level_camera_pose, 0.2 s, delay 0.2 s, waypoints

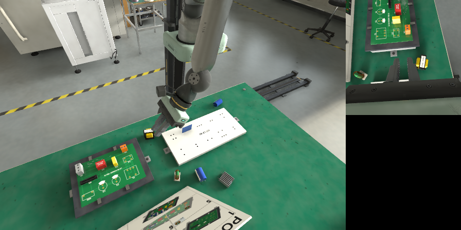R -49 479 336, -57 77 -29, -45 0 89, 16. Camera 578, 1 76 65, 100 -2 0
R488620334443577471455500589016

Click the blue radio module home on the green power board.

R508624345435568467455500590016
